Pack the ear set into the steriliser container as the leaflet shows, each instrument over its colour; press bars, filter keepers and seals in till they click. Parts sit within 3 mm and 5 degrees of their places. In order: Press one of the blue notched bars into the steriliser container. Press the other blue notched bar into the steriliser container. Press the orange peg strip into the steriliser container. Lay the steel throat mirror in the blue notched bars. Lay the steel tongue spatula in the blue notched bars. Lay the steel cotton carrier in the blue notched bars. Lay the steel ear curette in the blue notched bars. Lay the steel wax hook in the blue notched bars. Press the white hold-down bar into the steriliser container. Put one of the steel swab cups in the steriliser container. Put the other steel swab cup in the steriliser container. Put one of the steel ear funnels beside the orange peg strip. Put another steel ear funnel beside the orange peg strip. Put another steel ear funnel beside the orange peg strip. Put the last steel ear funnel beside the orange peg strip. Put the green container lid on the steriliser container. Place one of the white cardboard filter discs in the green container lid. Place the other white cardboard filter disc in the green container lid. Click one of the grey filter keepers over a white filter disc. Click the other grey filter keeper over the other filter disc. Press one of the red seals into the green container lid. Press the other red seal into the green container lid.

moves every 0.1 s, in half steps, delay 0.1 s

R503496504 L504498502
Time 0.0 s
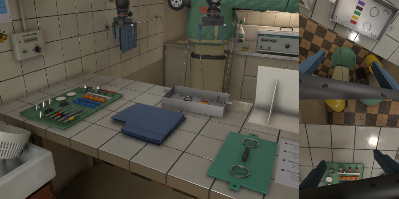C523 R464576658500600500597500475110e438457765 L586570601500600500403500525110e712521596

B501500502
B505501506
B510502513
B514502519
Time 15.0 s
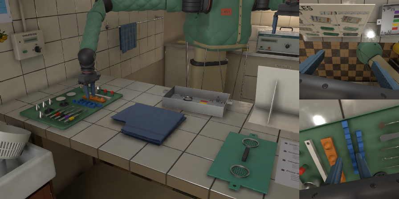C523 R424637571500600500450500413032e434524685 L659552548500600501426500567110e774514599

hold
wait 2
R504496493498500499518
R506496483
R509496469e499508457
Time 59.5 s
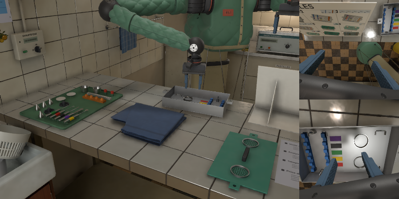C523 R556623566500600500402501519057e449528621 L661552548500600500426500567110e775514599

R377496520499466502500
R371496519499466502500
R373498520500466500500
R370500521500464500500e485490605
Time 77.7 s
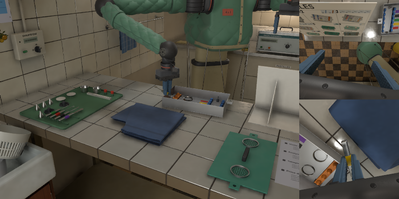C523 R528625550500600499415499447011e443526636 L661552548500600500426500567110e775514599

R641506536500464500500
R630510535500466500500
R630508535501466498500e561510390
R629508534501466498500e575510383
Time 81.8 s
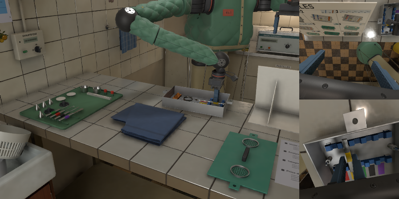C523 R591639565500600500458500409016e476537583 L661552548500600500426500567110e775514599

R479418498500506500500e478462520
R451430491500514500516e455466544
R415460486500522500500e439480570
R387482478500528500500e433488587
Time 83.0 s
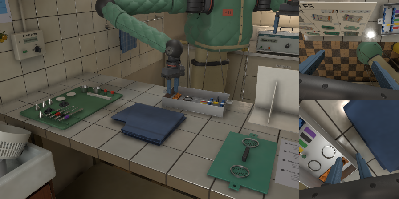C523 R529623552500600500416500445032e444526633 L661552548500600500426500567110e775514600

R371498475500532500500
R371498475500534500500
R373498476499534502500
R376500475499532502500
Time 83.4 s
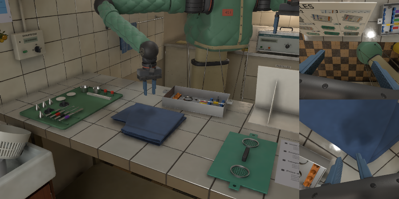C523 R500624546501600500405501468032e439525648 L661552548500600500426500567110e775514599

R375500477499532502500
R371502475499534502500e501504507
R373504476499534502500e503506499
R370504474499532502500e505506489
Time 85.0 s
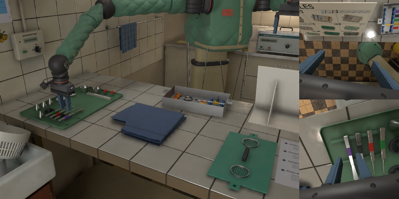C523 R404635526501600500413501550032e442527638 L661552548500600500426500567110e776514600

R504502502499500502500e509502469
Re510500467
hold
hold
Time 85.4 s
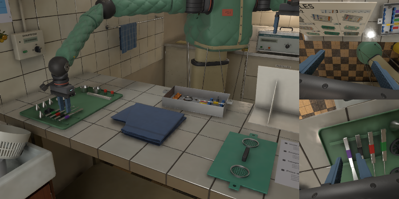C523 R404636526500600500413500550032e443527636 L661552548500600500426500567110e776514600

R503498504
hold
hold
R504494505
hold
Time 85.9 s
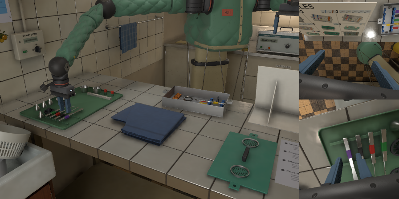C523 R404637526500600500413500550032e443527636 L661552548500600500426500567110e776514600

R503494504
hold
hold
R503496504500500500488
hold
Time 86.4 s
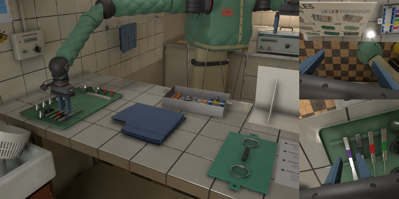C523 R404636526500600500413500550032e443527636 L661552548500600500426500567110e776514600

hold
hold
R501496503
R501502503
R503510504
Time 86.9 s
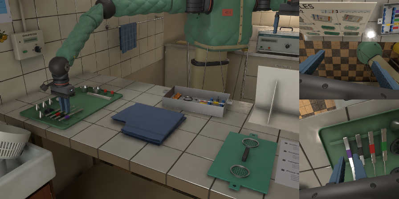C523 R404636526500600500413500550020e443527636 L661552548500600500426500567110e776514600

R503516504
R503520504
R503522504
R500522504
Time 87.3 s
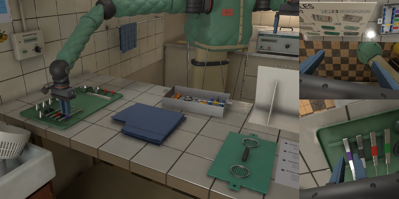C523 R405641526500600500413500550020e443528634 L661552548500600500426500567110e776514600

R501514503
R503510504
hold
hold
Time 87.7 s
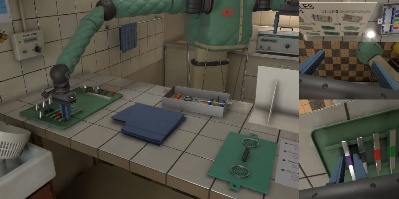C523 R404646526500600500413500550020e444529632 L661552548500600500426500567110e776514600

R504494502500500500480
hold
hold
hold
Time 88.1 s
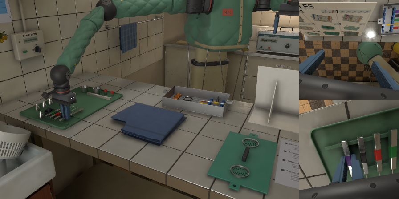C523 R405646526500600500413500550011e444529631 L661552548500600500426500567110e776514600

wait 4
R500494504
hold
hold
hold
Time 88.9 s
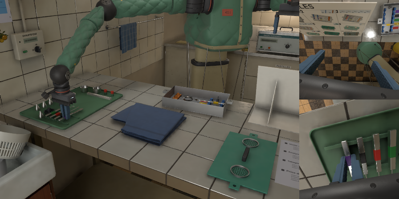C523 R404646526500600500413500550011e444529632 L661552548500600500426500567110e776514600

R504482502
R504468502
R504446505
R511428505500498500500
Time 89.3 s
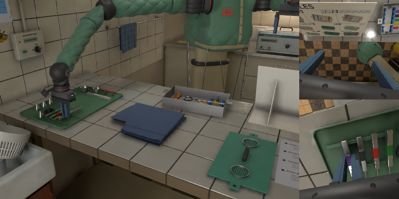C523 R404642526500600500413500550011e444529633 L661552548500600500426500567110e776514600

R523418507500494500500
R545420509500488500500
R575440511500480500500
R604462513501474498500
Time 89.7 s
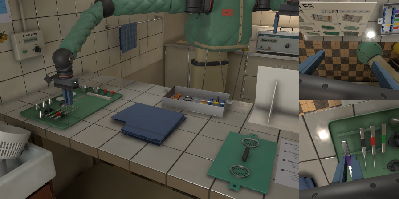C523 R411626527499600499410500544011e440526643 L661552548500600500426500567110e776514600

R622482515501468498500
R628492518501466498500
R632496518501466498500
R632498518501466498500
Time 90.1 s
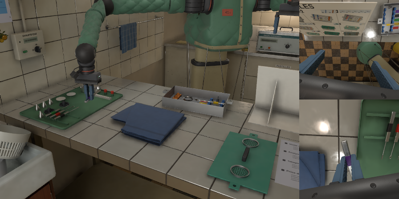C523 R437622530500600500402500522011e439525651 L661552548500600500426500567110e776514600

R635498517500464500500
R630498517500466500500
R635498517501464498500
R635498517501464498500
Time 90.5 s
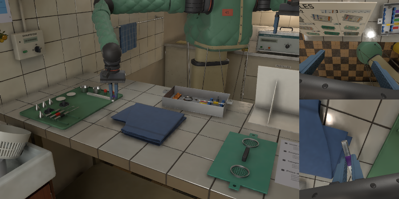C523 R465623533499600500400499495011e438525651 L661552548500600500426500567110e776514600

R630498517501466498500
R632500518501466498500
R630502517500466500500
R630502517500466500500e520504434 Le489504495
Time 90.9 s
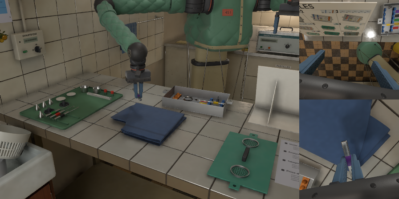C523 R494623536500600500405500470011e440525645 L661552548500600500426500567110e776514600

R632502518500464500500e522502426
R630500517501464498500e528502420
R634506519501466498500e530504414
R632506518500466500500e538504407
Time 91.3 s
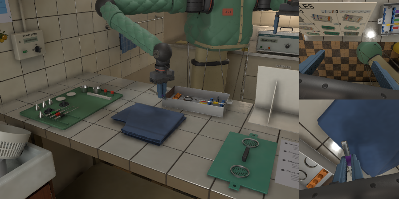C523 R522625540500600500416500446011e444526633 L661552548500600500426500567110e776514600

R630506517500466500500e546504402
R630506517500466500500e552506398
R632508518501466498500e561508394
R630508519501466498500e564506396
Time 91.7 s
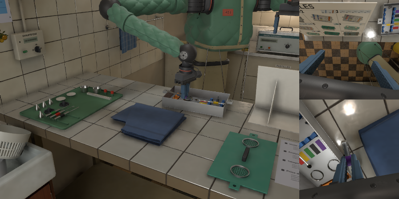C523 R550627543499600500432500426011e452526614 L661552548500600500426500567110e775514599

R620508516498468499500
R605508515498472499500
R585506514500478500500
R566502511500482500500
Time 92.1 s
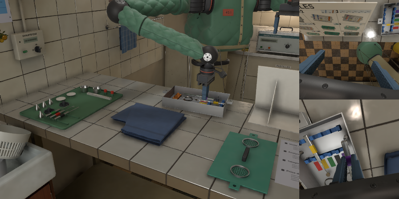C523 R574630546500600500451500413011e465528595 L661552548500600500426500567110e775514599

R544500507500488500500e534502459
R526500506500492500500e526500471
R513498505
R505496503
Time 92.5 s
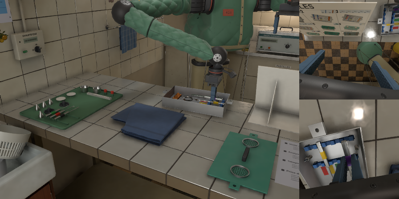C523 R583630547500600500459500409011e472529587 L661552548500600500426500567110e775514599

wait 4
R502498501
hold
R499498502
hold
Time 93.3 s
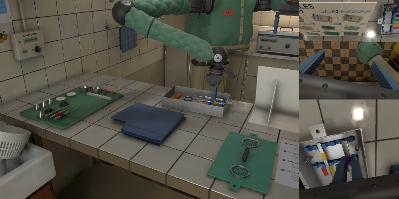C523 R583631547500600500458500409011e472529587 L661552548500600500426500567110e775514599

hold
R503508504
R503522504
R503538504
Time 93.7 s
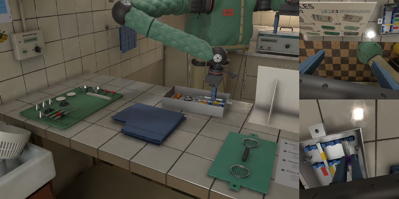C523 R583631547500600500458500409011e472529587 L661552548500600500426500567110e775514599

R501546503
R501544503
R501534503e517514484
R503522504
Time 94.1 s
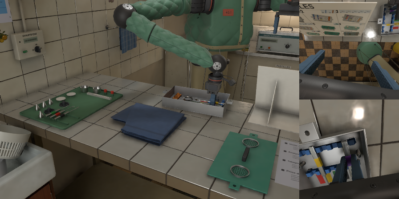C523 R583641547500600500458500409011e474534585 L661552548500600500426500567110e775514599

R503512504
R501506503
hold
hold
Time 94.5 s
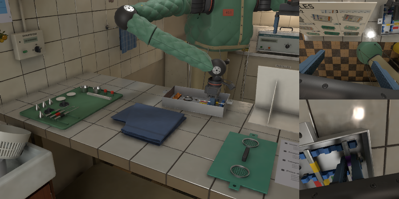C523 R583645547500600500458500409011e475535584 L661552548500600500426500567110e775514599

hold
R501496503500500500510
R501496503500500500504
hold
hold
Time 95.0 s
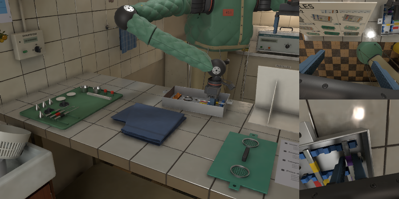C523 R583645547500600500458500409015e475535584 L661552548500600500426500567110e775514599

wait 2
R501492503
R501480503
R503460504
R503440504
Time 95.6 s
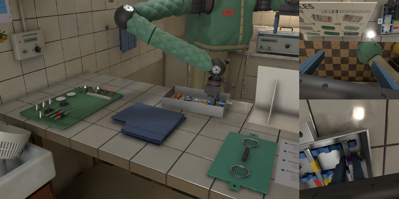C523 R583644547500600500458500409015e475534585 L661552548500600500426500567110e775514599

R495424502500502500500e489470508
R482418500500506500500e479468519
R456430498500512500517e466476536
R420456495500520500500e449486559
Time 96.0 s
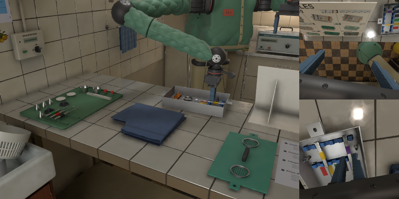C523 R581629547500600500457500410015e470528589 L661552548500600500426500567110e775514599

R391478494500528500500e440494577
R378490492500532500500e443496581
R372496491500534500500e449500582
R372498491500534500500e455502580
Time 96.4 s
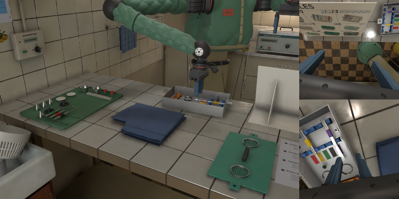C523 R560623545500600500440500420032e457526607 L661552548500600500426500567110e775514599

R372498491499534502500e463498573
R375498490499532502500
R375496490500532500500
R372496491500534500500
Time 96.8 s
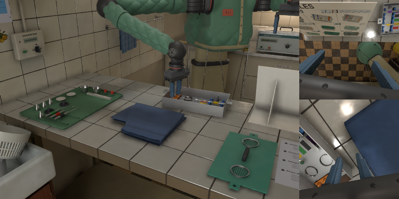C523 R532623542500600499422500437032e446525627 L661552548500600500426500567110e775514600

R370496490499534502500
R372498491499534502500
R372498491502534501500
R375498490500532500500
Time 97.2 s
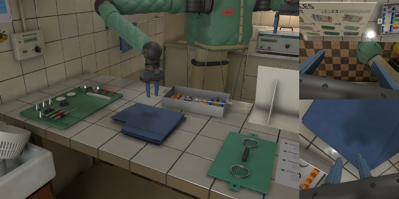C523 R503623540500600500409500459032e441526642 L661552548500600500426500567110e775514599

R375500490499532502500
R371502493499534502500
R375500490499532502500
R375502490499532502500
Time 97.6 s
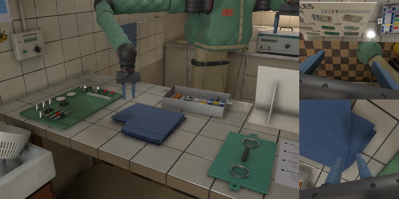C523 R475624537501600500401501483032e438525651 L661552548500600500426500567110e776514600

R372504491499534502500
R372506491500534500500
R374508492500534500500
R375508490499534502500
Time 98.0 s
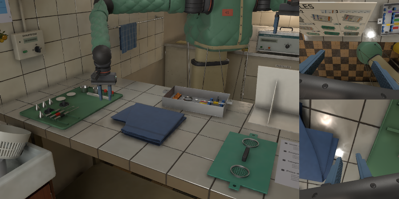C523 R448626534501600500400501508032e438525653 L661552548500600500426500567110e776514600

R374508492499532502500
R375506490499532502500
R382506489499532502500
R392506492499528502500
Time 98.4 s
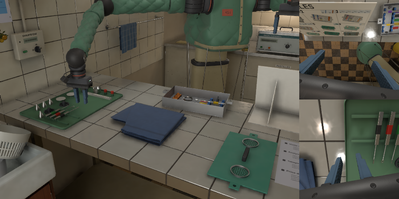C523 R420629532501600500405501532032e439525649 L661552548500600500426500567110e776514600

R415512495499522502500
R437520497501516503500e518510435
R465524498501510503500e518508439
R486518497e516506452
